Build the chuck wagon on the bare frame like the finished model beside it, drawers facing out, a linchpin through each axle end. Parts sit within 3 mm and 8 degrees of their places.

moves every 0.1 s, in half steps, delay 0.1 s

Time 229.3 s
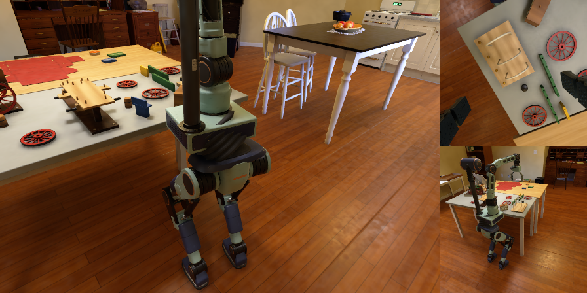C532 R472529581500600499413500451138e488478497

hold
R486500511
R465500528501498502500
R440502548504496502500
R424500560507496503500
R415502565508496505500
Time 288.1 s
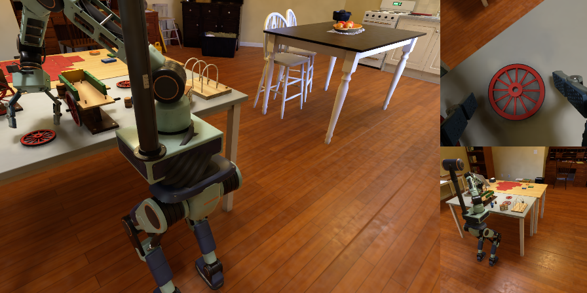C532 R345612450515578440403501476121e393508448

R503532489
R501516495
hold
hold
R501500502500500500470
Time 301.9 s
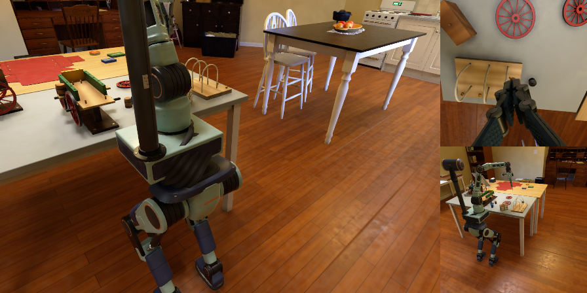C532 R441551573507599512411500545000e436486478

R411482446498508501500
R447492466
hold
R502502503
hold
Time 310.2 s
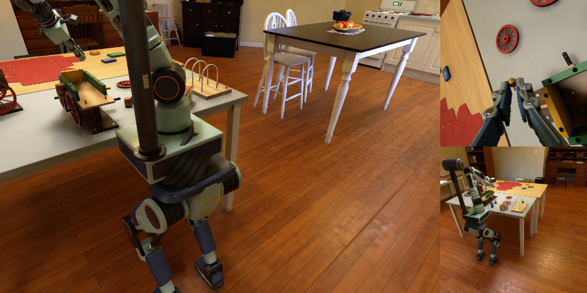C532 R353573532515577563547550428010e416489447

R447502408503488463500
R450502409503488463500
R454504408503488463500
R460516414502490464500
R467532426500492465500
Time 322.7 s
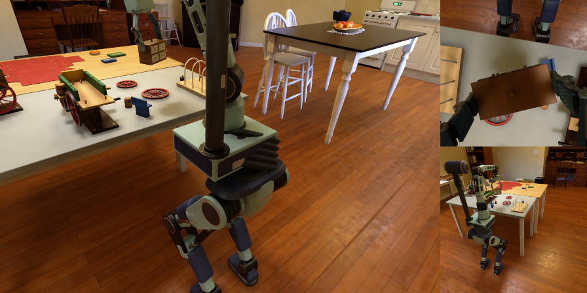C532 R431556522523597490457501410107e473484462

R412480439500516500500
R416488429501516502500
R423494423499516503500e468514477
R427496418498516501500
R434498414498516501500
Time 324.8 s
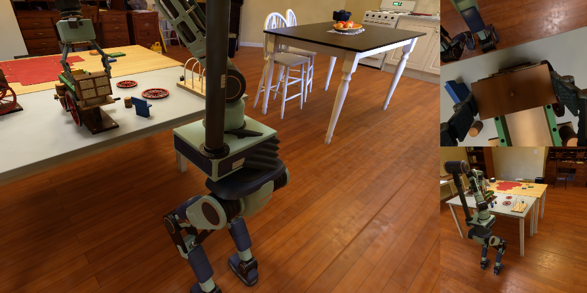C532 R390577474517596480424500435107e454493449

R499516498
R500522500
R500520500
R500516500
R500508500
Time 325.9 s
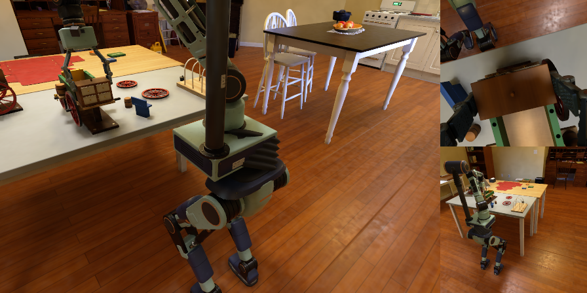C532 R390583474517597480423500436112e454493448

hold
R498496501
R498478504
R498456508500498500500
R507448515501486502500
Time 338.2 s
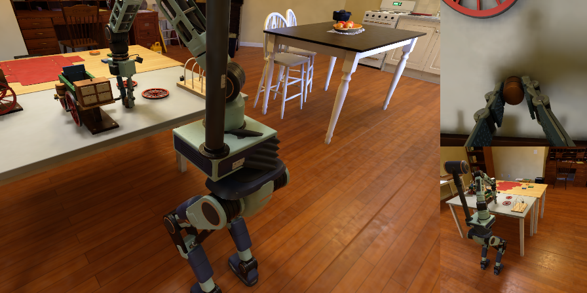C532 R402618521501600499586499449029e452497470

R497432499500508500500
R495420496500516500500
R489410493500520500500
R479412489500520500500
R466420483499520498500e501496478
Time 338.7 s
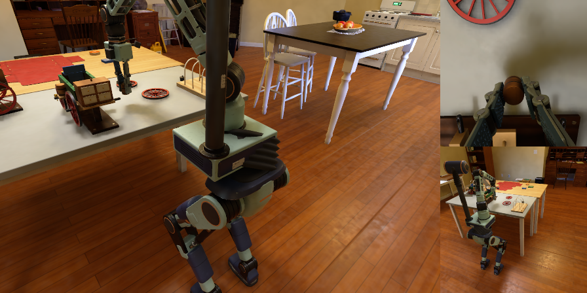C532 R401599520500600500580500440029e459491466

R456434477499520498500
R445458470500518500500
R441480468500518500500
R451502473500514500500
R465514481500510500500
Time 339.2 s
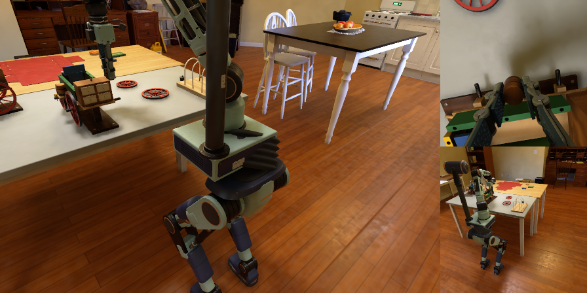C532 R388584513501600500568499427029e456493462

R483512491
hold
hold
hold
R500504500
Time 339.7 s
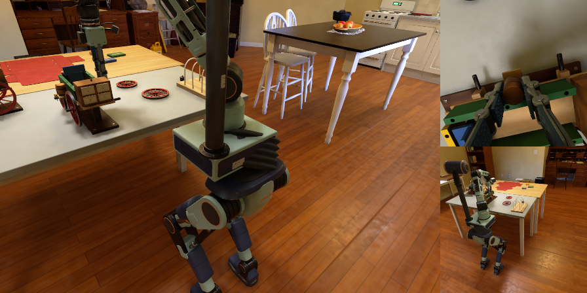C532 R384586511501600500564499424029e453495462

R500508500498500501500
R500516500
R501520502
R500520500
R500516500
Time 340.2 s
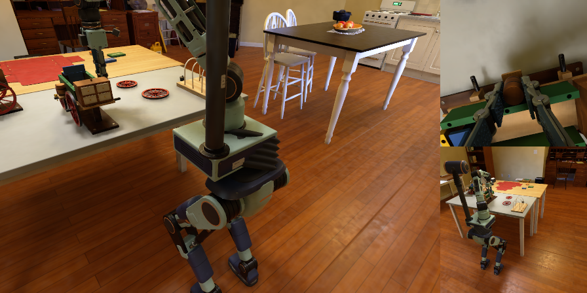C532 R384589511501600499565499424029e452495462

R500510500
hold
hold
R500500500500500500512
hold
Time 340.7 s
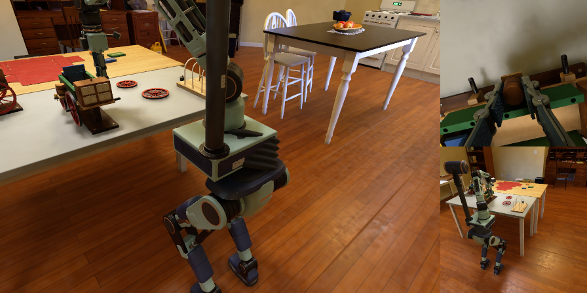C532 R384591511501600499565499424029e452496462

hold
hold
R500496500
R500476500
R500454500
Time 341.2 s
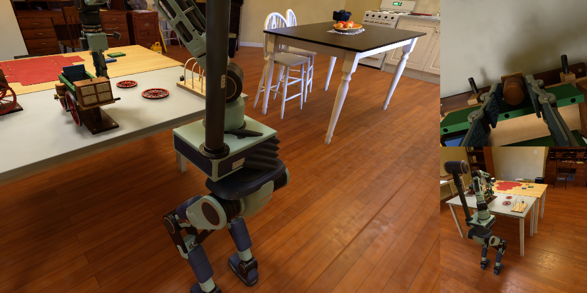C532 R384591511501600499565499424041e452496462

R505446504
R510452513
R522468529501504495500
R537482546503508489500e492506510
R550494563504512484500e481516516
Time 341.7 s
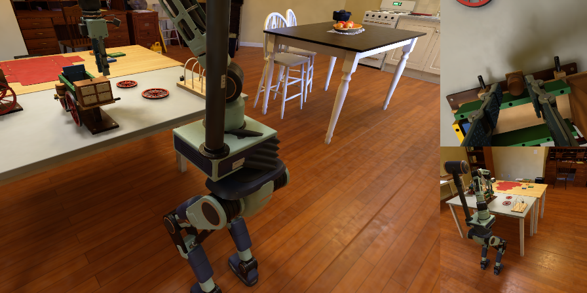C532 R386579514502600500564498423041e455494463

R559500574505518478500
R563506581508520474500
R562512580508518474540
R564522578511518475540
R561532575511520475540
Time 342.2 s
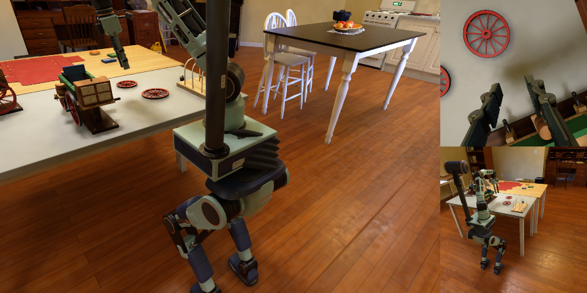C532 R402580534522597503550492414041e448500470

R557542568512518477540e463546527
R552554562513518476540
R546568554515518475540
R538580545516516476540
R530582531515514479534
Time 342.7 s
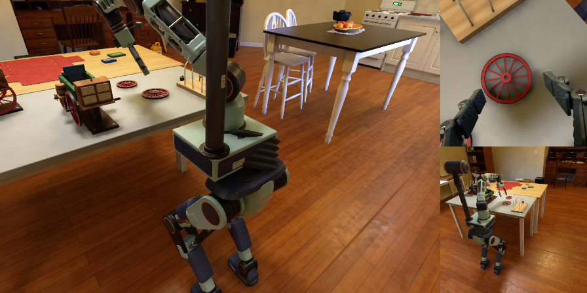C532 R417593552545589508531492405104e438514479

R523580519514514480500
R513564511511510484500
R505542504508506490500
R503522501
R500508500502500499500
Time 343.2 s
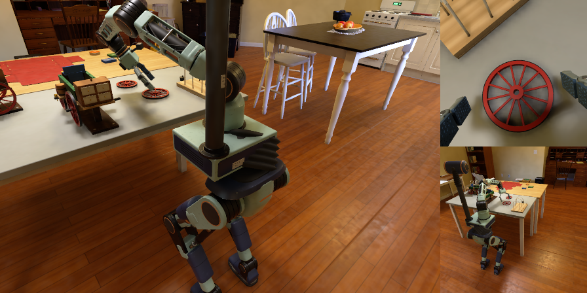C532 R422611557560579511520499402138e430529482

R500500500500500500500
hold
R502504499
R507522500
R514542503
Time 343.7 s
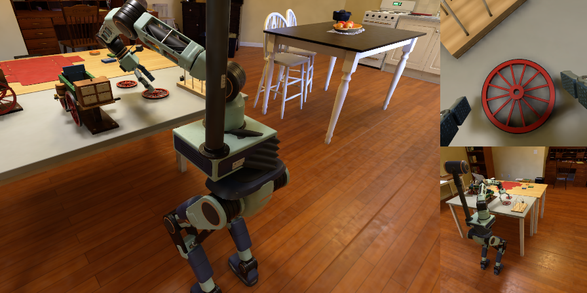C532 R423613558560579512520499402138e430530482

R515544502e491516501
R512532500e492514498
R505518501
hold
hold
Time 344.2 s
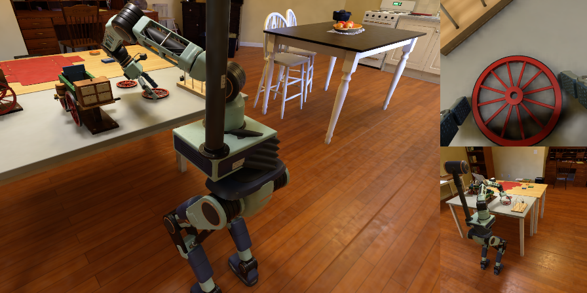C532 R426622558561579512520499402138e428533482

R500498500500500500479
hold
R500500500
hold
hold
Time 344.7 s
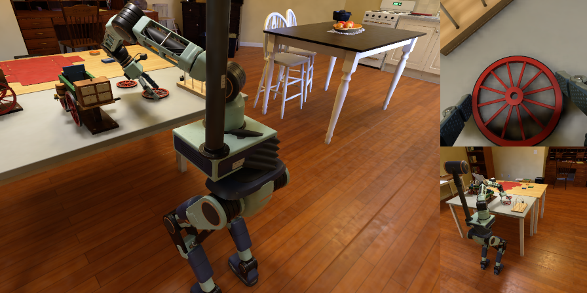C532 R426622558560579512520499402127e428533482

hold
hold
hold
R501478497498500501500
R499454491493500504500
R496442477482502513500
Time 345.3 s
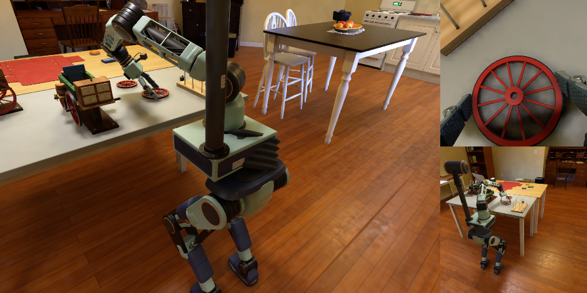C532 R426621558560579511520499402126e429532482

R493448465473504521500
R490458452466504525500
R488468444464504526500
R486476441465504528500
R486484441466502530500
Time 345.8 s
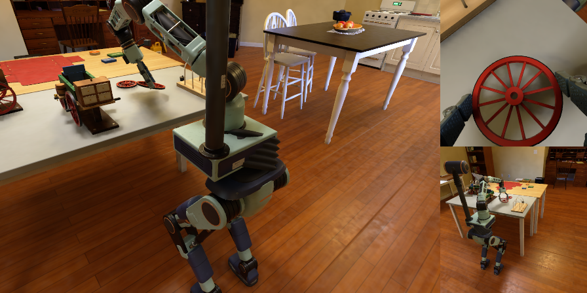C532 R424608549547588492519481404126e439517486

R486488438466502532500e537464511
R486490438467504534500
R483492438468504533500
R485494439470504532500
R486496438470502535500
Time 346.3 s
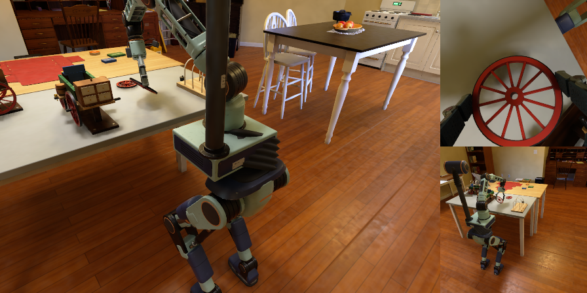C532 R419603530516590460527457414126e450507488

R486496438471502536500
R485498439472504535500
R482500439475504536500
R482502439475504536500e521490508
R480502440476506538500
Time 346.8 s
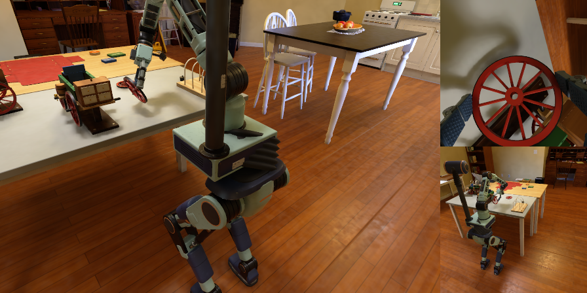C532 R415603513487577437542447426126e459501491

R475506447478506537500
R476508456482506532500
R479510468486504523500
R484508481490502515500
R491504493495502508500
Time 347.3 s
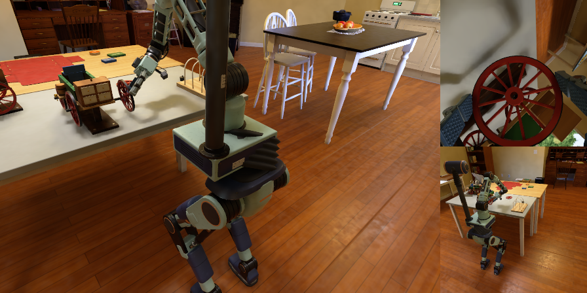C532 R409604499462556426554448434126e463502496

R498502497
hold
hold
R496500498
R493500492500498500500
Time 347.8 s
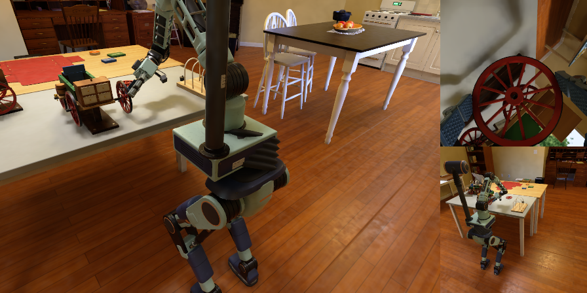C532 R408605498460553425556449434126e463503497

R486500488
R478500483
R476500479
R476500479
R480500482
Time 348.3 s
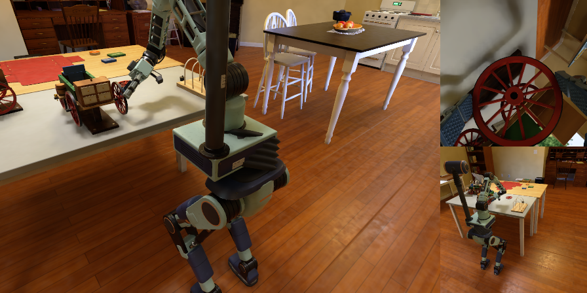C532 R404605495461553425556449435126e461503496

R483500487
R491500493
R499500498498500501500
hold
R500500500
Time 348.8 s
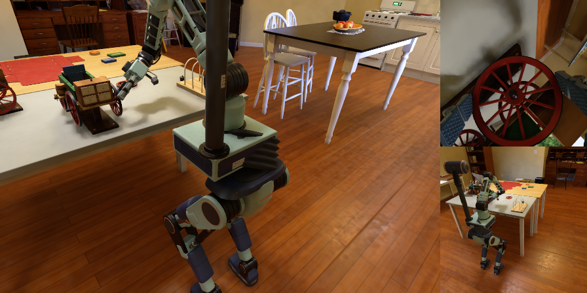C532 R400605492461552425556449435126e460503495

R500500500500500500512
hold
hold
hold
R502498503
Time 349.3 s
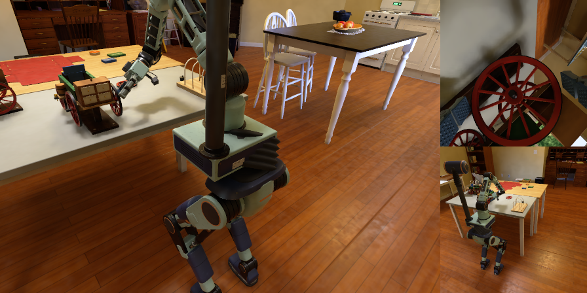C532 R400605492460552424556449435138e460503495

R510492520e500500500
R516484539503500501500
R512480558510498501500
R500480574518496503500
R490486581531492505500
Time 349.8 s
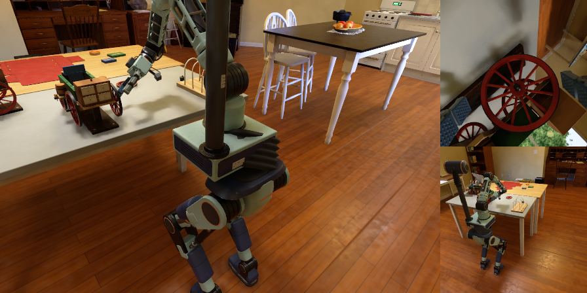C532 R402602500460554426557451434138e461503496

R482494583544488506500
R478496581548486506500
R477500582549484503483
R475500583549482501500e481500481
R474500581548480499500
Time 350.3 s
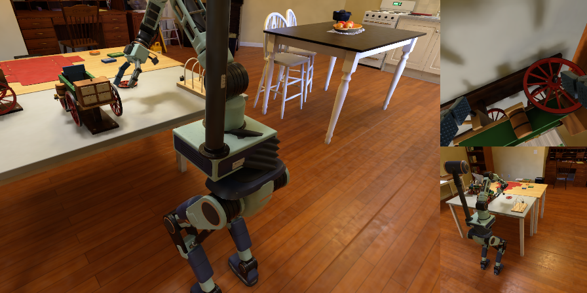C532 R398600522465577446567481428138e461501494

R476502580547478497500
R477504582549478496500
R476504580548478494500
R475504578546476491500
R477506579545476489500
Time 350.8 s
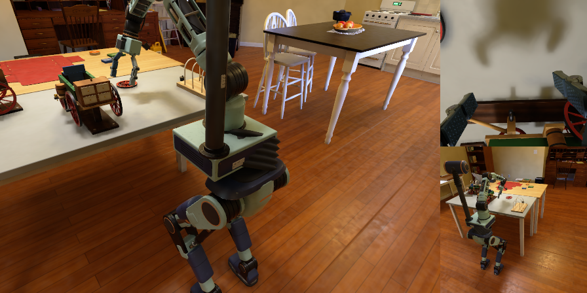C532 R391600544475594479581509442121e455504491

R476508580544476488500
R478510581544476483500e456534489
R479514582543476481500e453540488
R478516581541476480500
R481518577540476478500
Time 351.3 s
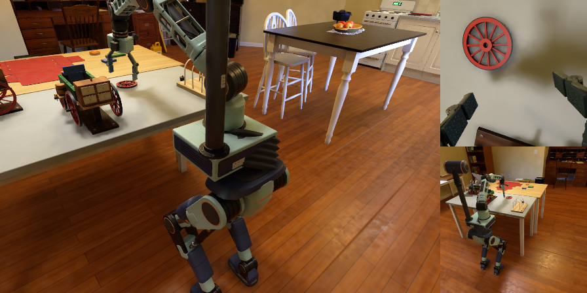C532 R385603567489598514594515469121e445513489

R483524573538476477500
R486530562533480478500
R492530545526486482500
R496526524518490487500
R499512510
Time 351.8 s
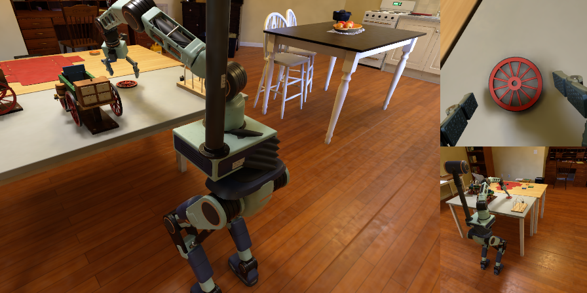C532 R381609584502590542600502491121e435526489

R501506502
hold
hold
R501524506
R500544512
